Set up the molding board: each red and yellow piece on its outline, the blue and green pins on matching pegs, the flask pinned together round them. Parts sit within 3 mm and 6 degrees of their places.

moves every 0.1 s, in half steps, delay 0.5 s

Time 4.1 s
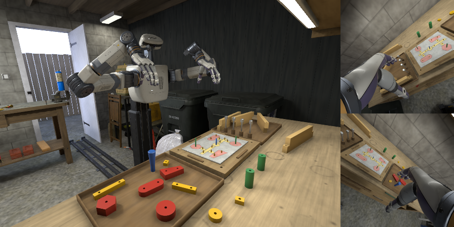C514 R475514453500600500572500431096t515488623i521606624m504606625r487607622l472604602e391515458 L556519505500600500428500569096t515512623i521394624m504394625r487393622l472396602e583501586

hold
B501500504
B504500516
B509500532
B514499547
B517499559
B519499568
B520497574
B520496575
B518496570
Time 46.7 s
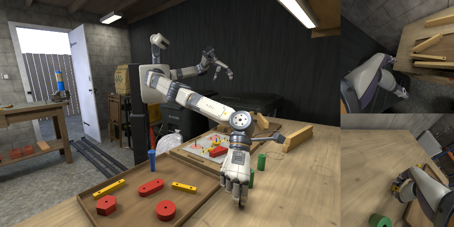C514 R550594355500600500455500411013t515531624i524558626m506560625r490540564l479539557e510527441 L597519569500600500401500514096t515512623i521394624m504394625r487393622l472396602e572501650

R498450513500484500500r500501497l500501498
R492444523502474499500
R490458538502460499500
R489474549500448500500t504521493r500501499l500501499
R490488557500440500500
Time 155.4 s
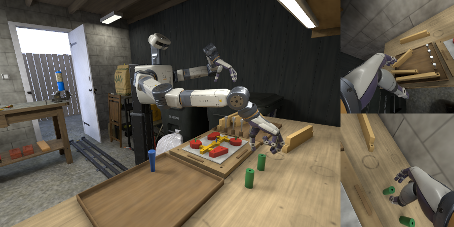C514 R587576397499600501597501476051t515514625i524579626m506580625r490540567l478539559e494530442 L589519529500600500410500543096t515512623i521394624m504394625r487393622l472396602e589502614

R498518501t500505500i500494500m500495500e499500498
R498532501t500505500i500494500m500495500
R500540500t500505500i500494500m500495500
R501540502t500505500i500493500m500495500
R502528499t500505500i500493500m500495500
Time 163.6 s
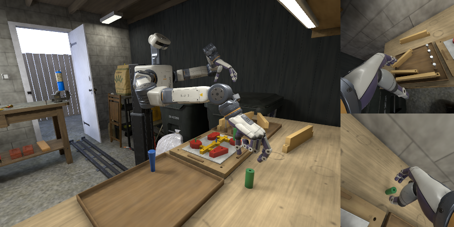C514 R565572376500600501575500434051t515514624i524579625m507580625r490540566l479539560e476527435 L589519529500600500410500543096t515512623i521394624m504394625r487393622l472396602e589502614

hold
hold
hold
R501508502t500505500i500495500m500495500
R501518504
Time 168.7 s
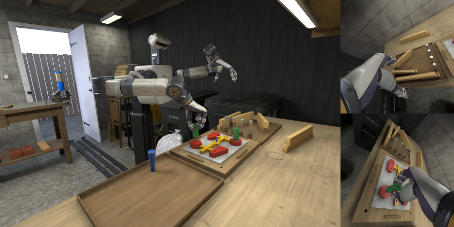C514 R529566435504600499586497550017t515530624i523563625m507560625r490543556l478542551e428516437 L589519529500600500410500543096t515512623i521394624m504394625r487393622l472396602e589502614

R500510500
R500510500
R500510500
R500510500
R500510500
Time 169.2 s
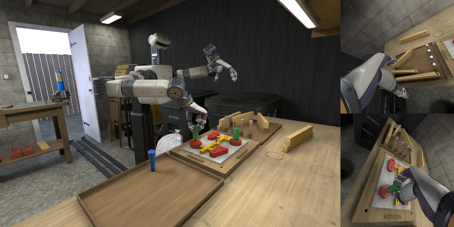C514 R529568435503600498586499550017t515530624i523563625m507560625r490543556l478542551e429517437 L589519529500600500410500543096t515512623i521394624m504394625r487393622l472396602e589502614

R500510500
R500510500
R500510500
R500508500
hold
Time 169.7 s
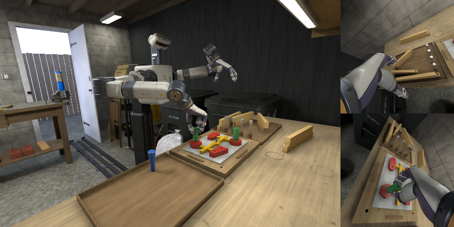C514 R529570434503600498586499550017t515530624i523563625m507560625r490543556l478542551e429517437 L589519529500600500410500543096t515512623i521394624m504394625r487393622l472396602e589502614

hold
Rt501510498i500496499m500496499
R500500500t500503500i500499500m500499500
R500498500t500499500i500501500m500501500
R500496500t500497500i499503500m500503500
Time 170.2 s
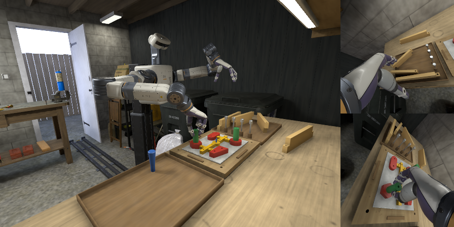C514 R529572434503600498586499550017t515530624i523563625m507560625r490543556l478542551e429518437 L589519529500600500410500543096t515512623i521394624m504394625r487393622l472396602e589502614

R500490500t500495500i500505500m500505500
R500476500t500484499i500516500m500518499r500500503l500498504
R500452500t500487500i500513501m500516500r500499503l500499503
R495432497i500508500r500498507l501498505
R474438481500508500500r500499504l500500503
R449460461500516500500r500500504l500500503
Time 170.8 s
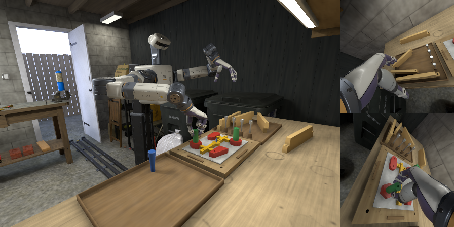C514 R529572434503600498586499550022t515527625i523566625m507563625r490543556l478542551e429518437 L589519529500600500410500543096t515512623i521394624m504394625r487393622l472396602e589502614

R429488444501522502500r500500502l500500502
R421506438502524501500r500500502
R418516434502524501500r500500502l501500501
R418518434502524501500l501500501e449468532
R418520434501526502500r500499501
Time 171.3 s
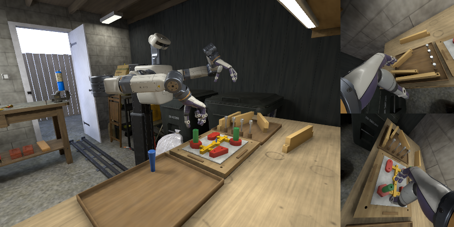C514 R526559432503600498588499547051t514513625i523579625m507580625r490541562l478540556e427515437 L589519529500600500410500543096t515512623i521394624m504394625r487393622l472396602e589502614

R419518436501526502500r500499501l500499501
R419518436501526502500
R419518436502524501500
R426518440501522502500
R437518450501520502500
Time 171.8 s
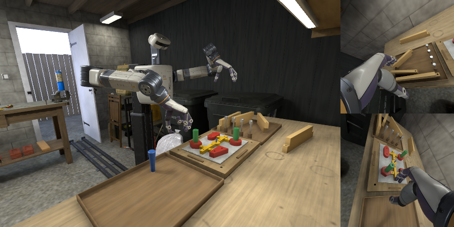C514 R506561416502600499596499528052t515513625i523579625m507580625r490541565l479540559e413505445 L589519529500600500410500543096t515512623i521394624m504394625r487393622l472396602e589502614

R459518466500514500500
R476516482
R492510494500502500500
R497504497
hold
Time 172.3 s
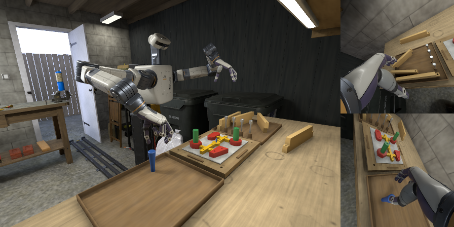C514 R486566400500600500600500507052t515513625i523579625m507580625r490540566l478539560e406500450 L589519529500600500410500543096t515512623i521394624m504394625r487393622l472396602e589502614

hold
hold
R502508501t500505500i500495500m500495500
R503520503
R501536502t500505500i500495500m500495500
R500546500t500505500i500495500m500495500
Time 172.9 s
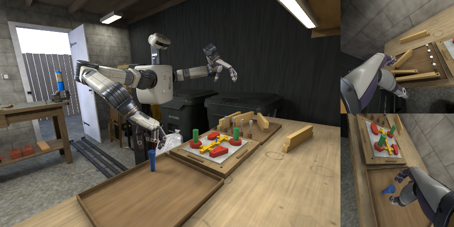C514 R481569397500600500600500502052t515513625i523579625m507580625r490540566l478539560e405500451 L589519529500600500410500543096t515512623i521394624m504394625r487393622l472396602e589502614

R500542500t500505500i500495500m500495500
R501530502t500505500i500495500m500495500
R500514500t500506500i500495500m500495500
Rt500506500i500495500m500495500
Rt500506500i500495500m500495500
Rt500506500i500495500m500495500
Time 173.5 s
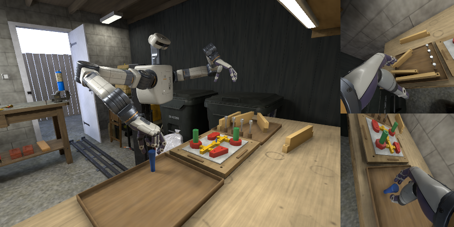C514 R482575397500600500600500502039t515519625i523573625m507573625r490540566l478539560e406501450 L589519529500600500410500543096t515512623i521394624m504394625r487393622l472396602e589502614

Rt500503500i500495500m500495500
Rt501505498i500498499m499498499
Rt501513496i499496498m499496497r500501498l500501498
Rt502520493i499493497m499493496r500500497l501500497
Rt502520494i499491498m500491497r500500497l501501497
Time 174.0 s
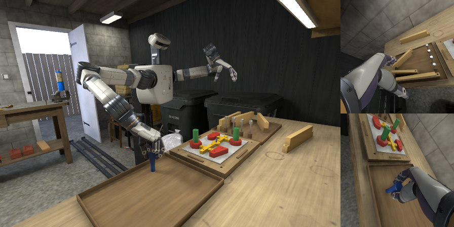C514 R482579397500600500600500502022t515528625i524565625m507565625r490540566l478539560e406502449 L589519529500600500410500543096t515512623i521394624m504394625r487393622l472396602e589502614

Rt501518494i499491497m500491497r500500497l501501497
Rr500500497
Rr500500497l500500498
Rr500500497l500500498
R501494502
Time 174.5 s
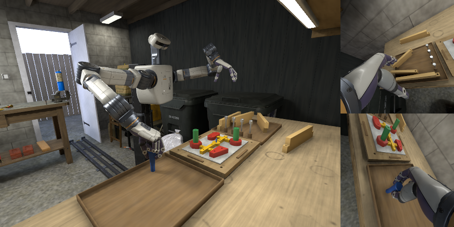C514 R482579397500600500600500502018t515530624i524563625m506564625r490540564l479539558e406502449 L589519529500600500410500543096t515512623i521394624m504394625r487393622l472396602e589502614

R502482501r500501497l500501498
R520472511
R545468524
R570470540r499501499l500501499
R585472548
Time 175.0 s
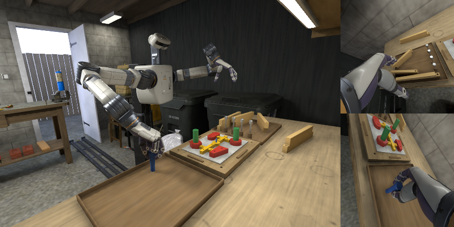C514 R482579397500600500600500502018t515531624i524563625m506564625r490540559l479540553e406502449 L589519529500600500410500543096t515512623i521394624m504394625r487393622l472396602e589502614

R590476551
R595476554r500502499
R595476554
R595476554
R592478552499502498500
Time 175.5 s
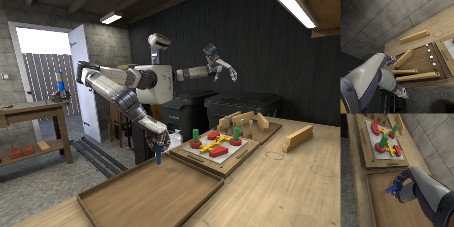C514 R490573402500600500600500502018t515531624i524563625m506564625r490541557l478541552e407501449 L589519529500600500410500543096t515512623i521394624m504394625r487393622l472396602e589502614

R592478552
R592476552
R595476554
R595476554
R594478552
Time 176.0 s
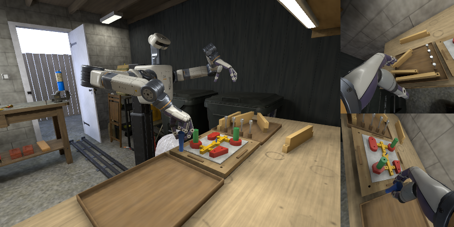C514 R513567415500600500600500502018t515531624i524563625m506564625r490543556l478542551e415506443 L589519529500600500410500543096t515512623i521394624m504394625r487393622l472396602e589502614

R590484551
R582498547
R560512535e561524495
R530522516e527512498
R506522505e500502500
